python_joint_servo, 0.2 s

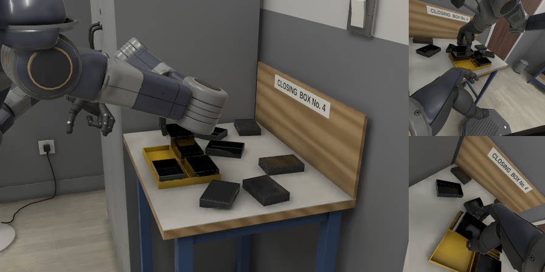R joints -4 69 -82 89 31 -102 96, 457 81 83, 1 1 -100, 98 -21 1, 58, tips 15 10 125, 24 83 125, 6 83 125, -10 43 56, -22 41 51. L joints -42 -22 80 115 88 -112 -15, 244 198 81, -38 -69 -62, -88 48 0, 77, tips 15 -1 124, 24 -92 125, 6 -92 125, -10 -40 66, -21 -39 60. Torso joints 578. Base. Camera -38 -952 514, 45 81 -37, 88 -48 1
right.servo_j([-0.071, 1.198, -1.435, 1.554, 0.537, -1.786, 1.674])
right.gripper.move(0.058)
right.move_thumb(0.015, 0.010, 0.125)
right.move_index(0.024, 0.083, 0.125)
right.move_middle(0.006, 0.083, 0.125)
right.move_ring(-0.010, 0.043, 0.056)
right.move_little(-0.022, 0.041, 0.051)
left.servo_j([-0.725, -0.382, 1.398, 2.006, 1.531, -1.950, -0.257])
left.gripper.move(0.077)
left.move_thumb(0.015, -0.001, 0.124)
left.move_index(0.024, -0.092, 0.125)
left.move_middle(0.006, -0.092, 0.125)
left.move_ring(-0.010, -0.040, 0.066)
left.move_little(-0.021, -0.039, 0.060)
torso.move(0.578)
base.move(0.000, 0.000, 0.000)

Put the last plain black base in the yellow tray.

right.servo_j([-0.117, 1.165, -1.450, 1.636, 0.532, -1.866, 1.750])
right.gripper.move(0.043)
right.move_thumb(0.016, 0.024, 0.124)
right.move_index(0.024, 0.076, 0.125)
right.move_middle(0.006, 0.075, 0.124)
right.move_little(-0.021, 0.041, 0.051)
left.servo_j([-0.729, -0.381, 1.402, 2.007, 1.531, -1.950, -0.254])
left.move_thumb(0.015, 0.000, 0.124)
left.move_index(0.024, -0.093, 0.125)
left.move_middle(0.006, -0.093, 0.125)
left.move_ring(-0.010, -0.040, 0.065)
